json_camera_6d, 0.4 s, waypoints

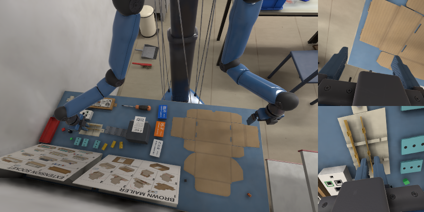R -462 137 987, 10 44 89, -16 89 -42, 14. L 521 80 812, 10 44 89, -99 6 8, 94. Base. Camera 921, -10 -44 -89
{"right": {"position": [-0.462, 0.137, 0.987], "rotation": [0.981, 0.104, -0.165, -0.165, 0.893, -0.418], "gripper": 0.014}, "left": {"position": [0.521, 0.080, 0.812], "rotation": [0.019, 0.896, -0.443, -0.995, 0.062, 0.083], "gripper": 0.094}, "base": [0.000, 0.000, 0.000]}

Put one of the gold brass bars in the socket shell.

{"right": {"position": [-0.462, 0.136, 0.987], "rotation": [0.981, 0.104, -0.165, -0.165, 0.893, -0.418], "gripper": 0.000}, "left": {"position": [0.521, 0.080, 0.812], "rotation": [0.019, 0.896, -0.443, -0.995, 0.062, 0.083], "gripper": 0.094}, "base": [0.000, 0.000, 0.000]}
